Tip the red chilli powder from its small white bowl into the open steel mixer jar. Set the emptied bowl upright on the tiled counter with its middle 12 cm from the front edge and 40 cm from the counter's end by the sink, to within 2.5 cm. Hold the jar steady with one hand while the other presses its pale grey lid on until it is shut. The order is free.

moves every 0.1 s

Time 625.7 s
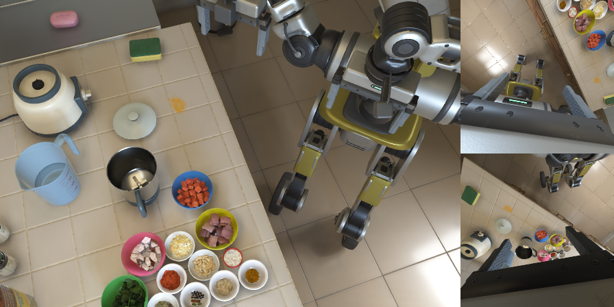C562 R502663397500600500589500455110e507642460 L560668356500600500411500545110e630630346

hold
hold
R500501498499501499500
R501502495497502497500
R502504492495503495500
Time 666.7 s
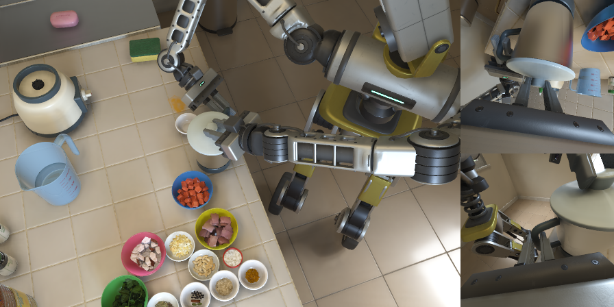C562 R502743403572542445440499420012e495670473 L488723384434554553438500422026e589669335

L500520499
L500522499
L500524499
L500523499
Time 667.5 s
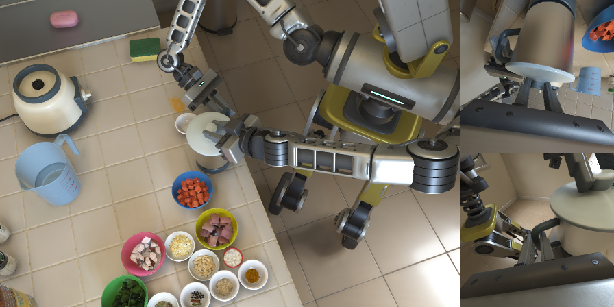C562 R502743403572542445440499420012e495670473 L488725384432550554438500422026e589672333

hold
L500499500
L500498500
L500497500
L500496500
hold
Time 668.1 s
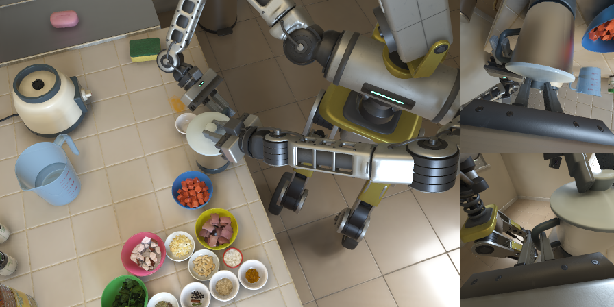C562 R502743403572542445440499420012e495669473 L488724384432551553438500422026e589672333

hold
R500502501501500500500
hold
hold
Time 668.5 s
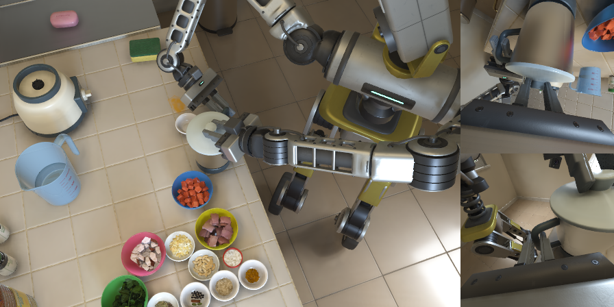C562 R501743403572541444440498420012e495670474 L488724384433551553438500422026e589671333

L500497499501500500534
hold
hold
hold
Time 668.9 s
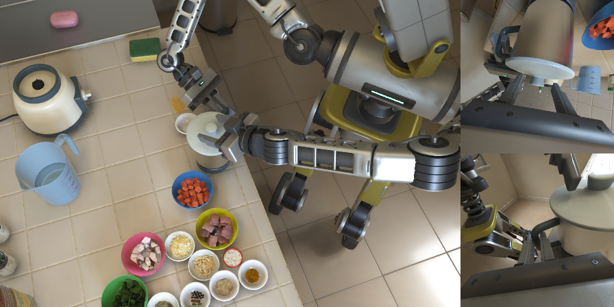C562 R502743403572542445439499420012e495670473 L488723384432551553438500421060e589671333

L502500500
L507492496
L513483490
L523475482
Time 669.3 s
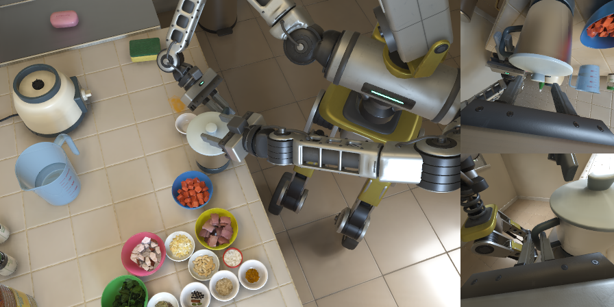C562 R502743403572542445440499420012e495670473 L491720382432551553438500421060e593668331

R500499499 L531471476
R502490498501503500500 L536472472
R504479497501506500500 L538476471
R506465495498508501500 L541479471
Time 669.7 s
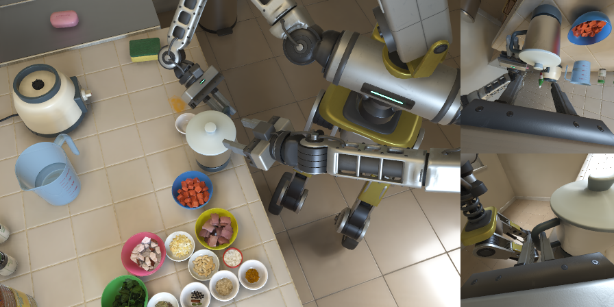C562 R502739403570543443436501423012e498666475 L505708370432551553438500421060e609659322

R506458493497510501500 L542480473e545485485
R501463489498514500500 L544482475
R495474484498517500500 L545484477
R488486479498518500500 L547486478
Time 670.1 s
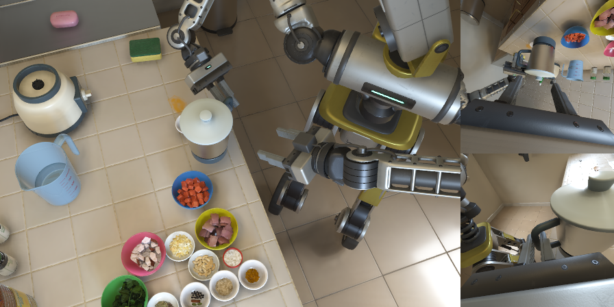C562 R503725398557543430422500437012e510658479 L523700359432550553438500421060e629654316

R484494477498519501500 L548487480
R482498476499519501500 L548488481e552497500
R482499476499519501500 L549488481
R481500476499519501500e498503501 L549488481
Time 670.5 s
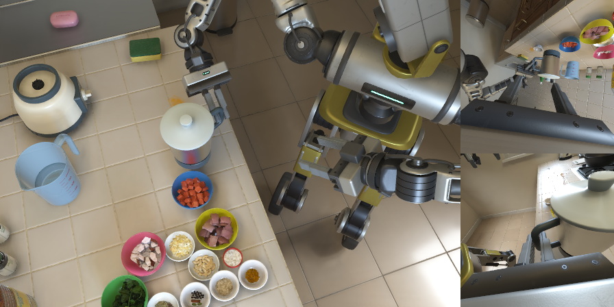C562 R495724388535543417408500461012e512658480 L544694351432550553438500421060e652653315

R481499477499519501500 L547489481
R481499477499519501500 L539490485
R481499478499520501500 L528493489
R481499478499519502500 L514497494
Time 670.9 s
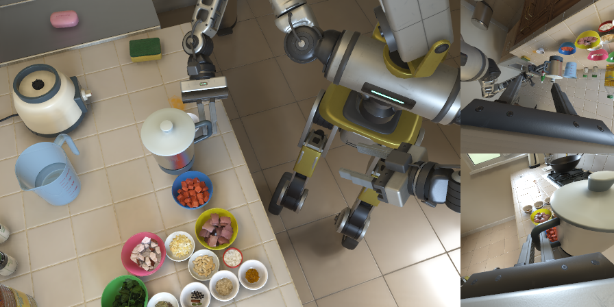C562 R487724378509543410401500490012e510661481 L561690344432550553438500421060e670657318

R481499478499519502500 L505499498
R481499478499519502500
R481499479499519501500
R481499479499519501500
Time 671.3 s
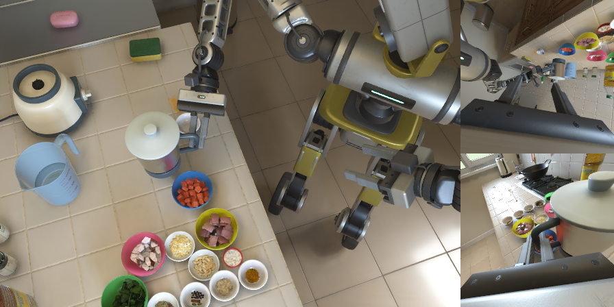C562 R479724369483543411402500519012e503671482 L562690344432551554438500422060e671657318

R482499479500519502500
R482498479500519502500
R482498480500519502500
R481498480500519502500
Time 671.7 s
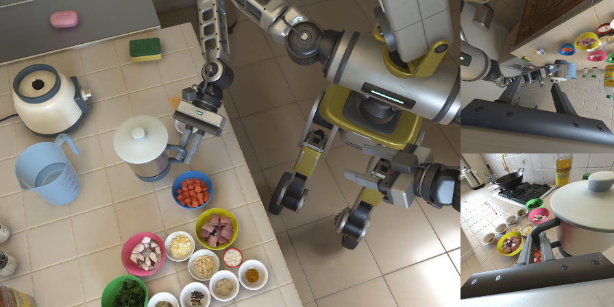C562 R471724360459543420411500546012e490685475 L562690344433551554438500422060e671657318

R481498481500519502500
R481499481500519501500
R482499481500520501500
R483499482500520502500
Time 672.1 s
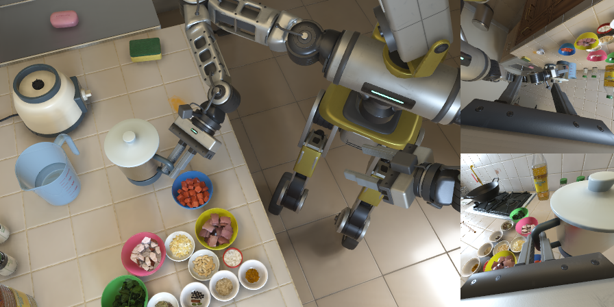C562 R463724352438543435428500569012e478696457 L562690344432551553438500422060e671657318

R483498482500519502500
R483498483501519501500
R483499483501519501500
R484500483501519501500
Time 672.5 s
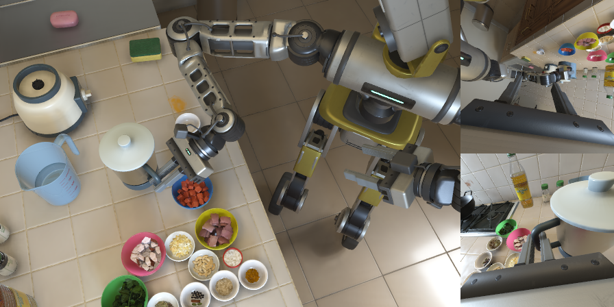C562 R456724344422543455450500587012e473706436 L562690344433551553438500422060e671657318

R484500483501519502500e500511451
R485506485501519501500
R486514487501518501500
R488526492501517501500
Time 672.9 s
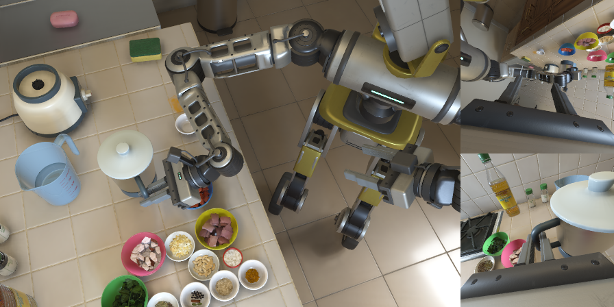C562 R449727337412543479477500597012e473711417 L562690344433551554438500422060e671657318

R489533496501515501500
R492533499501511501500
R494528499501507501500 L500500500
R498519500501504501500
